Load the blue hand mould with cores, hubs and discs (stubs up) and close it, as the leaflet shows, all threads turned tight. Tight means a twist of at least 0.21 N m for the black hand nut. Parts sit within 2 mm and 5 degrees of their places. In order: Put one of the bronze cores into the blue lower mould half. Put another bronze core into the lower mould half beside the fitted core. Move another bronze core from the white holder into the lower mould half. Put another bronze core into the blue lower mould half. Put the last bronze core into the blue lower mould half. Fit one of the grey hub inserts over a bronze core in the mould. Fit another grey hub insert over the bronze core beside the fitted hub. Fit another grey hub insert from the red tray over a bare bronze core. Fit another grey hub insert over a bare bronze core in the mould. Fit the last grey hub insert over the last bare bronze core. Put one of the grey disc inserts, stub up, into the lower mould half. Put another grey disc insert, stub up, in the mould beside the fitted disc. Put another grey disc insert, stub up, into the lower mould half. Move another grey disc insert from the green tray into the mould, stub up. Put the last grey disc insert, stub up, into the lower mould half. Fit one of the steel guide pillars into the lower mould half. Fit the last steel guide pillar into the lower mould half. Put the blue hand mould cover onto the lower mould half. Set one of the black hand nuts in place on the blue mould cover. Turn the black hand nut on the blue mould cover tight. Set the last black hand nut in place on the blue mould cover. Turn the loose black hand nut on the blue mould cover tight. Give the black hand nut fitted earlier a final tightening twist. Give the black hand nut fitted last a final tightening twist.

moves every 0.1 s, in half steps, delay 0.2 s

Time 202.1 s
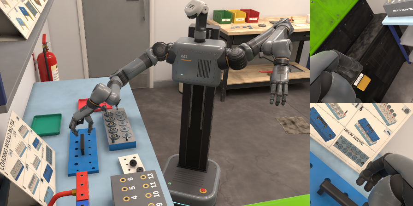C527 R419705564500600500404500473045t517516623i526578624m506578625r487540566e454674659 L639648557500600500522500598096t517513622i529394623m506393625r482393621e679599664

R496514500
hold
R500500500
hold
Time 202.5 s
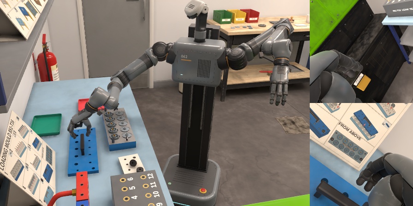C527 R417709564500600500402500479045t517516623i526578624m506578625r487540566e455675658 L639648557500600500521500598096t517513622i529394623m506393625r482393621e679599664

Rt500503500i500498500m500497500
R503506499t500505500i500495500m500495500
R505514498t500505500m500495500
R505528498t500504500i500495500m500494500
R505538498t500504500i500496500m500494500
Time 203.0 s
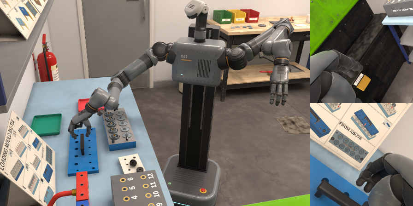C527 R417710563500600500402500479039t517519624i526574624m506574625r487540566e455675658 L639648557500600500522500598096t517513622i529394623m506393625r482393621e679599664

R503544499t500504500i500496500m500494500e503508503
R500546500t500504500i500496500m500494500
R500538500499500502500t500504500i500496500m500494500
R502526501t500504500i500496500m500494500
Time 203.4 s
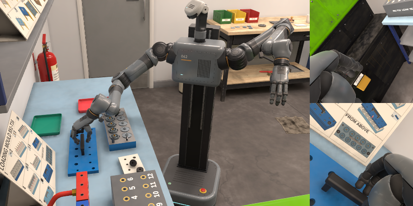C527 R418718563500600500402500479028t517524624i526569624m506567625r487540566e457677658 L639648557500600500522500598096t517513622i529394623m506393625r482393621e679599664

R500512500t500504500i500496500m500494500
Rt500504500i500496500m500494500
Rt500505500i500496500m500494500
R500498500t500505500i500496500m500494500
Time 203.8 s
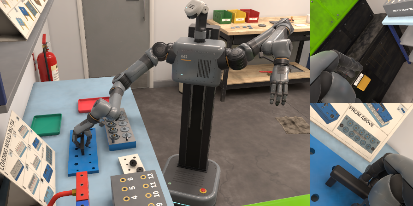C527 R418723563499600500402499479018t517528624i525565625m506560625r487540566e458679658 L639648557500600500522500598096t517513622i529394623m506393625r482393621e679599664

Rt500505500i500495500m500494499
Rt500505500i500495500
Rt500505500i500495500
Rt500505500i500495500m500499500
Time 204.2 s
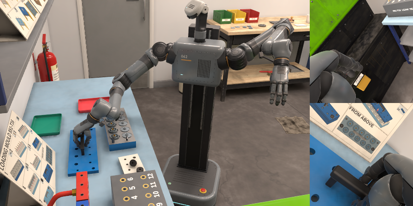C527 R418723563499600500402499479006t517534624i525559625m506553625r487540566e458679658 L639648557500600500522500598096t517513622i529394623m506393625r482393621e679599664

Rt500505500i500495500
Rt501507498i500496499m500498499
Rt502520491i499489495m500491495r500501498
Rt505532483i499483491m500486491r500500497
